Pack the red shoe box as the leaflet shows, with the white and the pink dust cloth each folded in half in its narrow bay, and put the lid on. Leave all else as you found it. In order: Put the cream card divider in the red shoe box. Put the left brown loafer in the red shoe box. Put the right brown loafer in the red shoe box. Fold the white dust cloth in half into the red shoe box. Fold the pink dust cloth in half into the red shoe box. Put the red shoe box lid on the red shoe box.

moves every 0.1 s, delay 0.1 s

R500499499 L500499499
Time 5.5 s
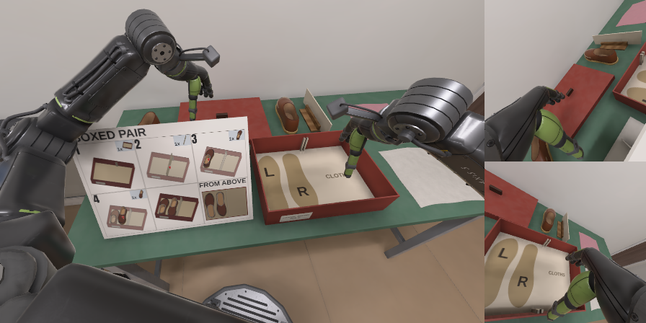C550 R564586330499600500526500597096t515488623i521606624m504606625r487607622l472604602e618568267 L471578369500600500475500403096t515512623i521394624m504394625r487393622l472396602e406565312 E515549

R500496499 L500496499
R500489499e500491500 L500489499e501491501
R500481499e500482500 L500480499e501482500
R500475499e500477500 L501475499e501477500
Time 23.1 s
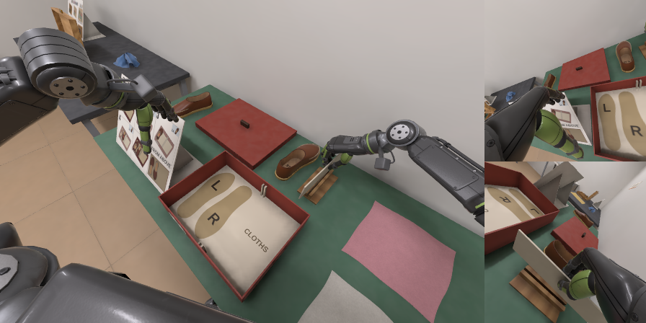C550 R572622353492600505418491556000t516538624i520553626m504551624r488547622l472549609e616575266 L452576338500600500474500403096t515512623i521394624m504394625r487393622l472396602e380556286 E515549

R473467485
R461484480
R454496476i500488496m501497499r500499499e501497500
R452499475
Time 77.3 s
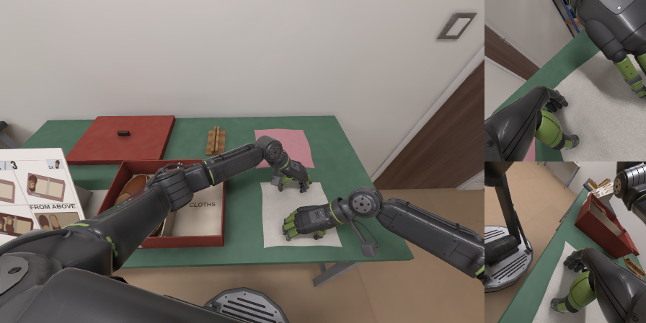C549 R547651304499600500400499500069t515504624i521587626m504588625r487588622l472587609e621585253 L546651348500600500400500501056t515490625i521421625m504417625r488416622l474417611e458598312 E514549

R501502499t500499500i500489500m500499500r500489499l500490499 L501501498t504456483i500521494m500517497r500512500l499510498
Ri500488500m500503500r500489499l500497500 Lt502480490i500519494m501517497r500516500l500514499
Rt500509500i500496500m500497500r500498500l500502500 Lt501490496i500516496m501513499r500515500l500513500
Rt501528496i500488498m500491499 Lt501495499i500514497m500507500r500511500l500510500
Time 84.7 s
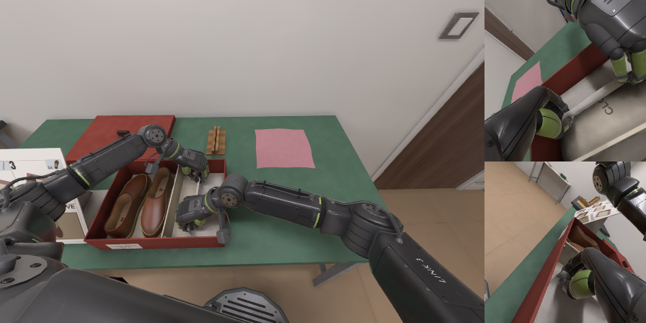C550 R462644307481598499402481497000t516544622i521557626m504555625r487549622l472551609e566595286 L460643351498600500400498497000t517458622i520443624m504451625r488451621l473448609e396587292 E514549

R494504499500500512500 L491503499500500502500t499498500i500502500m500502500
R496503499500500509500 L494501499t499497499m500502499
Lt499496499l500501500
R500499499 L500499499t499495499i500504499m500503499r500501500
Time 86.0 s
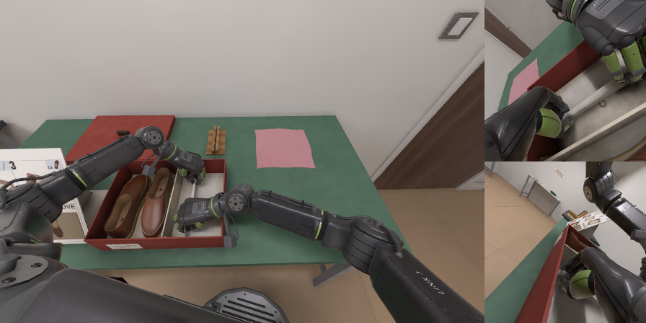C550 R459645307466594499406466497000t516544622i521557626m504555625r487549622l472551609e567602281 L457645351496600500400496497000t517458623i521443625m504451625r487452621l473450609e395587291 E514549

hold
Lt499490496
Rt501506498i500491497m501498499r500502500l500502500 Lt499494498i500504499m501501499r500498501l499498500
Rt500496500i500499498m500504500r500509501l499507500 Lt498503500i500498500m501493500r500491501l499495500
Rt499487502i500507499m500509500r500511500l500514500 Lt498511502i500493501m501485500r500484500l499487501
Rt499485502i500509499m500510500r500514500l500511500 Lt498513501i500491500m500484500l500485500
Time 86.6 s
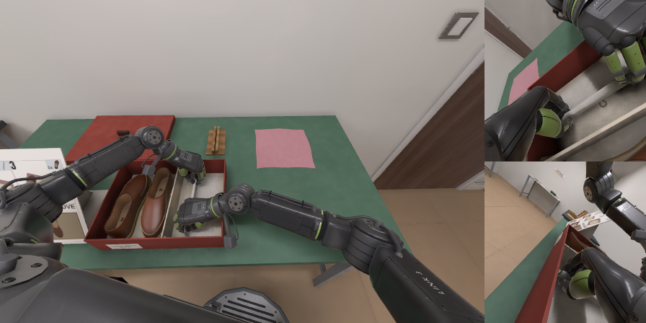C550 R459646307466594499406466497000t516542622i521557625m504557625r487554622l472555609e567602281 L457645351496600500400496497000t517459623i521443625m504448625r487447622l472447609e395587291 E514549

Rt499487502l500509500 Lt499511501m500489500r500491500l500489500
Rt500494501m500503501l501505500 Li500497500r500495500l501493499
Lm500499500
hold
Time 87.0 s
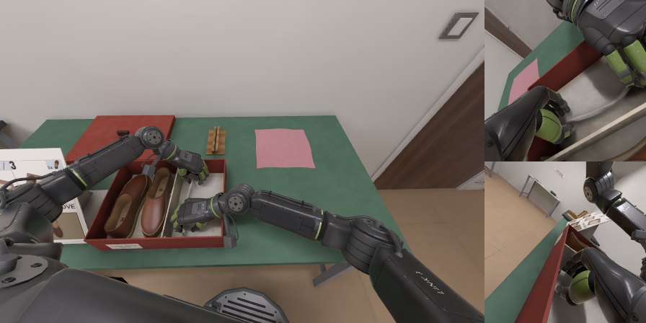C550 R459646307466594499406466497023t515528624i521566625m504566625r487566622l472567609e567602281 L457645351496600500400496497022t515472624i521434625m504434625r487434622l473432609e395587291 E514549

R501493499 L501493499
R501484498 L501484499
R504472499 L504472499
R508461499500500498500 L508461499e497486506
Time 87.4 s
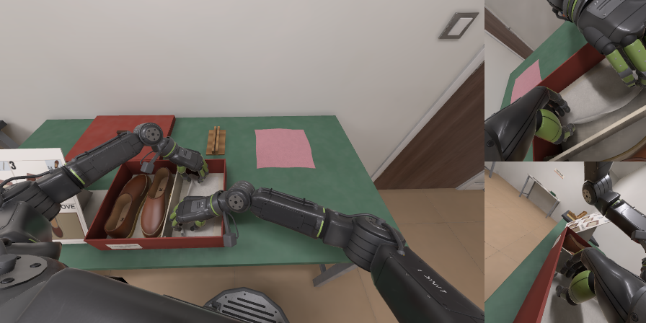C550 R459641307466594499406466497023t515528624i521566625m504566626r487566622l473568609e568601281 L457641351496600500400496497022t515472624i521435625m504434625r487434622l473432609e395586291 E514549

R511457499500500493500 L512457499500500499500e499486508
R513458499500500487500 L514458499500500498500
R514461499501500484500 L516461499500500498500
R513465499501500483500 L516465499500500498500
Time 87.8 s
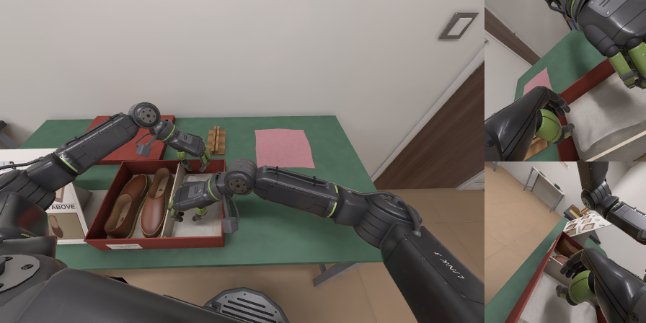C550 R464623307479598499402479497023t515528624i521566625m504566626r487566622l473568609e571590289 L463623351498600500400498497022t515472624i521435625m504434625r487434622l473432609e394581294 E514549

R512471499500500485500 L514471499499500498500
R510478499500500489500 L511478499500500498500
R506486499500500493500 L507487499
L503494499
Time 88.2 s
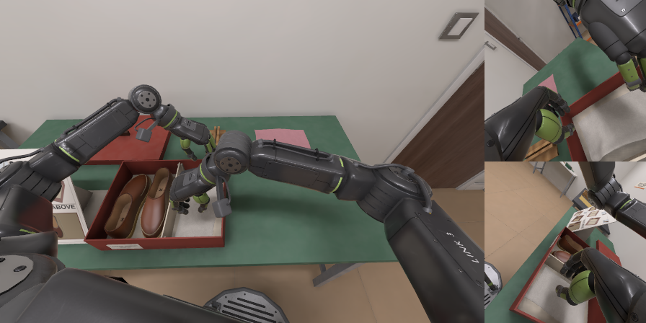C550 R470612307498600500400498497023t515528624i521566625m504566626r487566622l473568609e569575295 L468612351501600500400501497022t515472624i521435625m504434625r487434622l473432609e396579298 E514549

L501498499
hold
Rt500498500i500502501m500502500r500502500l500503500 Lt500502500i500497500m500498500r500498500l500498500
R509500504500498500500t500486500i500514501m500514500r500512500l500515500 L509501506500498500500t500514500i500486500m500486500r500488500l500488500
R521502512500496500500t500477500i500523500m500518500r500519501l499523499 L521504515500496500500t500523500i500477500m500482500r500479500l499477500
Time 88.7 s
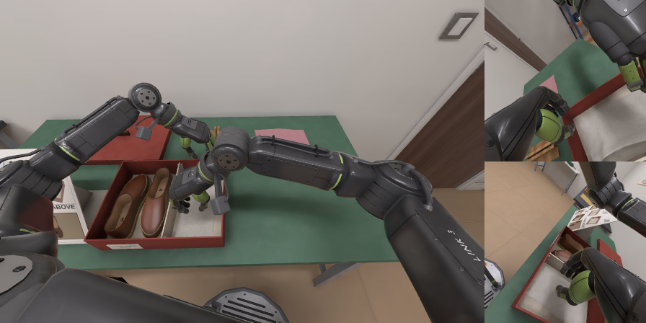C550 R471612308500600500400500496030t515525625i521569626m504569626r487569622l472572610e569574296 L470612352501600500400501495029t515475624i521431625m504431625r487431622l473428609e398579299 E514549

R532505520500495500500m500518500l500519499e521499496 L532507523500494500500i500480500m500481500l500480499
R539506523500494500500m500512499r500513499 L538508529500492500500m500488500r500487500
R541506525500494500500 L540508531500491500500t500505500
R541506524500493500500 L540508530501491500500
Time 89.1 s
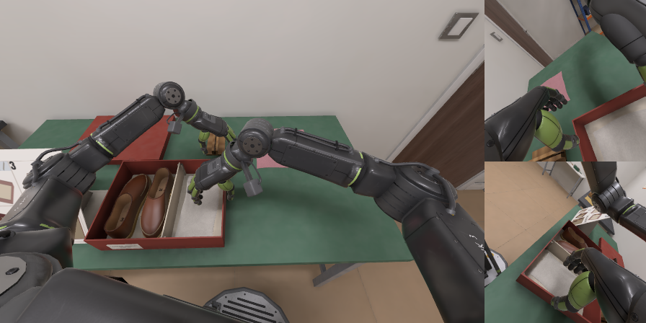C550 R484614317500600500401500488068t515505624i521589625m504587625r487587622l472591608e576574294 L482615363501600499401501486068t515494624i521411625m504412626r487412622l473411609e408582306 E514549

R541506524500493500500m500501500 L535507526501492500500
R540507524500493500500 L529506522501493500500
R536506522500494500500 L518503513
R530504518500495500500 L507500504501498500500
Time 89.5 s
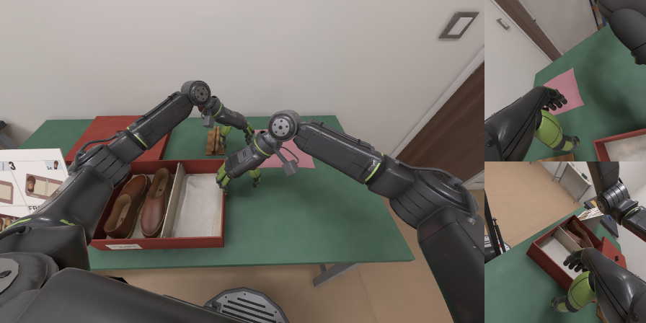C550 R501618328499600499402499478069t515504624i521589625m504589625r487589621l472591608e583575291 L496619374501600499403501476070t515496624i521411625m504411626r487410622l473411609e423583314 E514549

R518501510
R507500503
R501499499501500499500
R500499499
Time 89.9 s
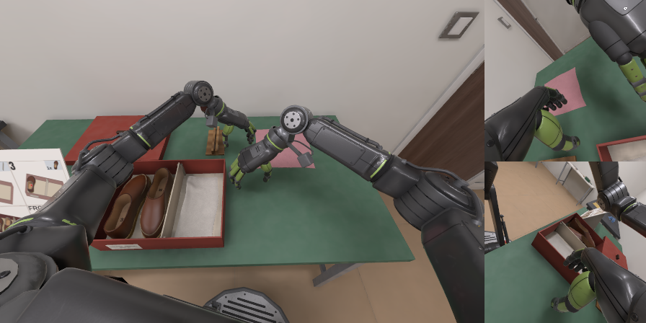C550 R508619332499600499403499475069t515504624i521589625m504589625r487589621l472591609e585576290 L497619375501600500403501474070t515496624i521411625m504411626r487410622l473411609e425583315 E514549

L501499499
B503500498
B511502493
B521503486
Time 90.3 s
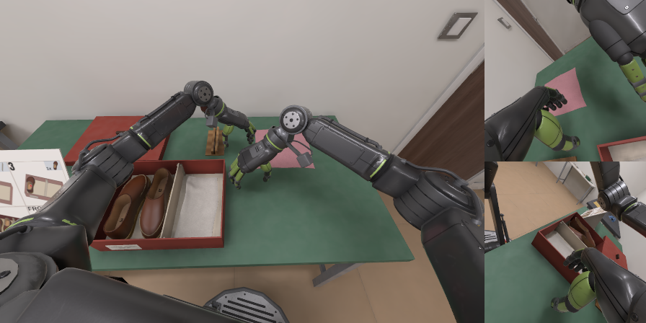C549 R508619333500600500403500475069t515504624i521589625m504589625r487589621l472591609e585576291 L497619375501600500403501474070t515496624i521411625m504411626r487410622l473411609e425584315 E514549

B530504479
B537505474
B543506471
B547506468
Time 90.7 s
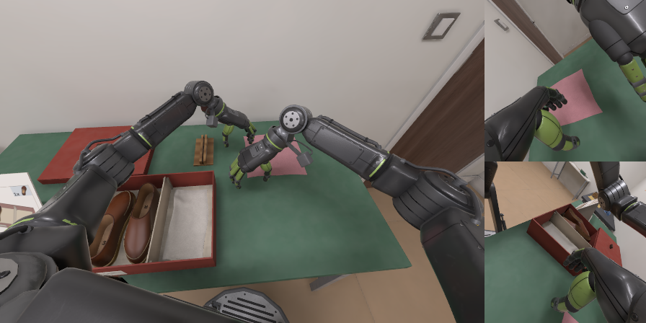C549 R508619333500600500403500475069t515504624i521589625m504589625r487589621l472591609e584575290 L497619375501600500403501474070t515496624i521411625m504411626r487410622l473411609e424583312 E514549

B550506466
B550506466
B547506468
B544505470
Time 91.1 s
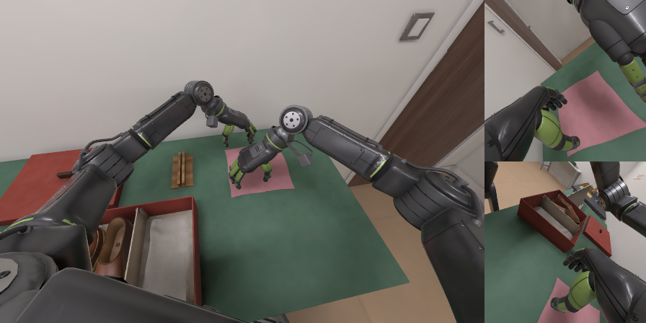C550 R508619332500600500403500475069t515504624i521589625m504589625r487589621l472591609e584575288 L497619375501600500403501475070t515496624i521411625m504411626r487410622l473411609e424583311 E514549

B538505474
B531504478
B522503484
B513502491
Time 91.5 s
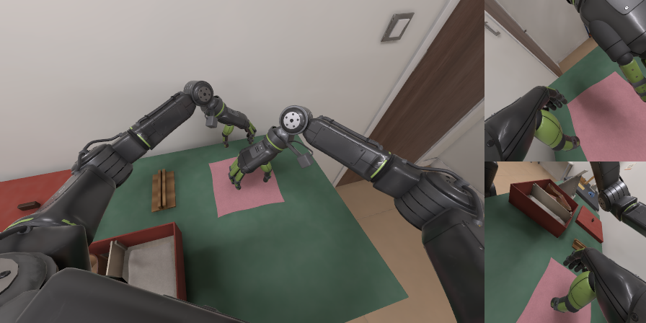C550 R508619331500600500403500475069t515504624i521589625m504589625r487589621l472591609e585575288 L497619374501600500403501475070t515496624i521411625m504411626r487410622l473411609e424583311 E514549

hold
hold
hold
hold
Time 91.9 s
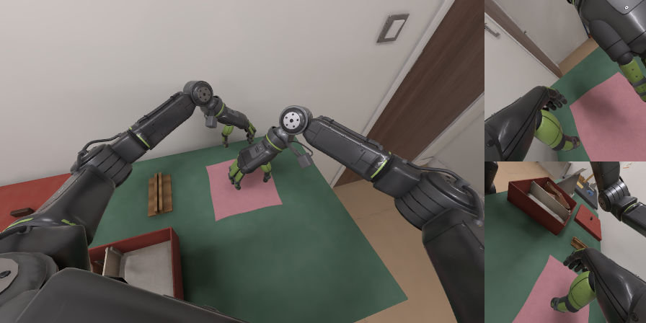C550 R508619332500600500403500475069t515504624i521589625m504589625r487589621l472591609e586575290 L497618374501600500403501474070t515496624i521411625m504411626r487410622l473411609e424583315 E514549

hold
hold
hold
hold
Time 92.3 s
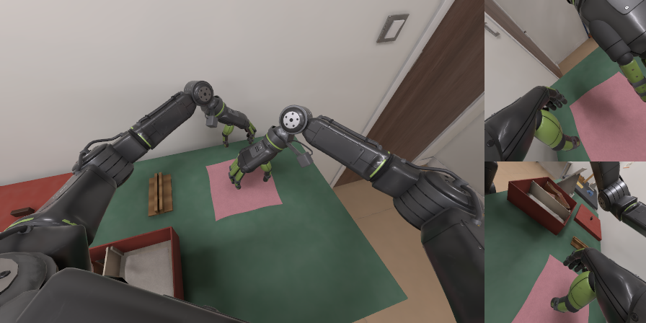C550 R508619332500600500403500475069t515504624i521589625m504589625r487589621l472591609e585575290 L497619375501600500403501475070t515496624i521411625m504411626r487410622l473411609e425583314 E514549

hold
hold
R500511499 L499511498
R499525498 L497524498
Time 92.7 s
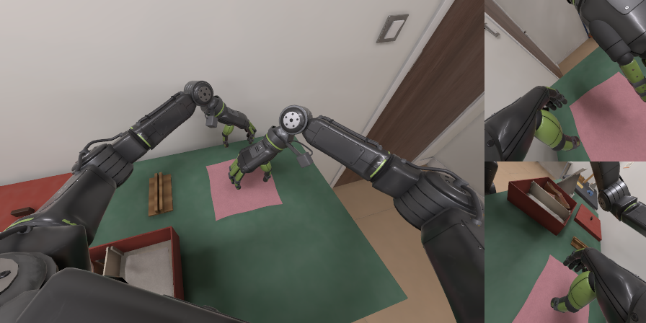C550 R508621332500600500403500475069t515504624i521589625m504589625r487589621l472591609e585576290 L496621375501600500403501475070t515496624i521411625m504411626r487410622l473411609e425584314 E514549

R498536497 L496535498
R497541497 L495541497501501500500
R497543497 L494544497
R497542497 L495541497
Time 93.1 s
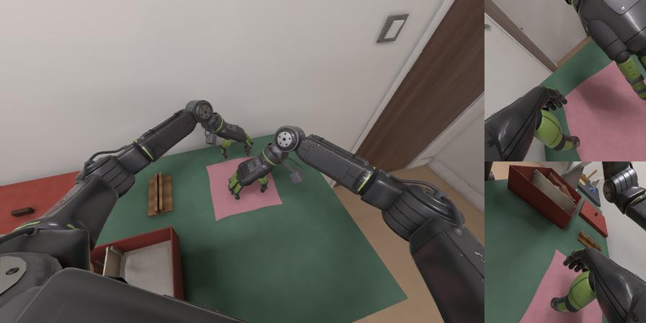C550 R506636332500600500403500475069t515504624i521589625m504589625r487589621l472591609e583583288 L494636374501600500403501475070t515496624i521411625m504411626r487410622l473411609e425589311 E514549

R499535498e491514496 L497534498
R500526499e493509497 L500526499
R501517499e495506497 L501517499
R501509499500501501500 L501509498
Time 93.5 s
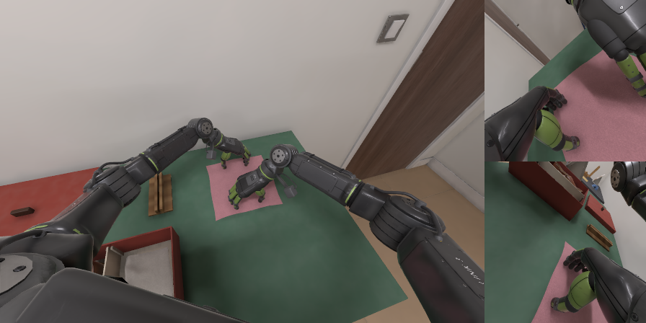C550 R506650331500600500403500475070t515504624i521589625m504589625r487589621l472591609e579590286 L493650374501600500403501475070t515496624i521411625m504411625r487410622l473411609e427595309 E514549

R501507499 L500506498m500499500
R502507499500500500500m500501501 Lt500498500m500498500
Lt501498500
Ri500501500m500502501
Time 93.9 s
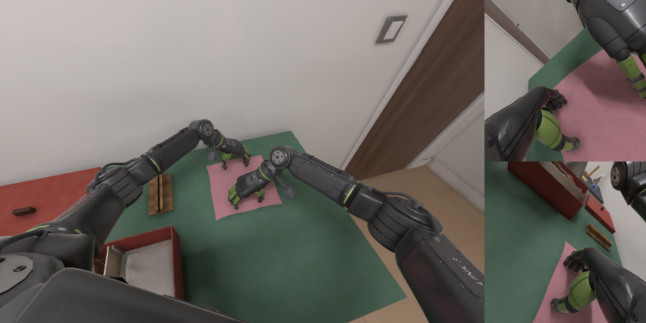C549 R505651332499600501403499475070t515503624i521589625m504588625r487590621l472591609e578590287 L493651375501600501403501475071t515497624i521411625m504412625r487410622l473411609e428596310 E514549

R502506499t500508500i500494500m500495501r500493500l500495501 L499505498t501492500i500506500m500505500r500506500l499503500
R502504499t500513500i500487500m500488500r500487500l500488501 L499503498t500486500i500512500m500512500r500512500l499510500
R502502499500500500500r500487500l500488500 L499501498500500500500
R503501499t500500501i500488500m499500500r500488500l500490499 Lt500499500i500512500m500512500r500512500
R502501498t500502500i500499500m499500500r500498500l500498500 Li500512500m500511500r500507500l500507499
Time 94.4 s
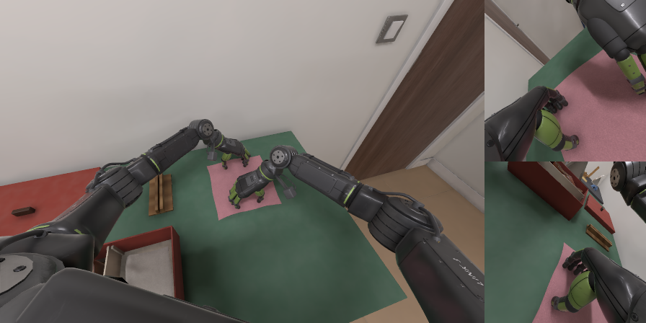C549 R505650332499600501403499475059t515507624i521580625m504583625r487578621l473580610e578590287 L493650375501600501403501475058t515492624i521419626m504419625r487420622l473421610e428596309 E514549

Rt501520498i500491499m500497499r501500500l500499500 Lt501482499i499508499m500502500r500503500l500502500
Rt502538492i499484496m500489498r500502500 Lt503462493i499517496m500505498r500501500l500502500
Rt504549485i499476494m501486497r500499500 Lt505448484i499525493m501509497r500502500l500501500
Rt504541484i499477494m500485498r500494500l500494500 Lt505453483i500521494m501512497r500505500l500505500
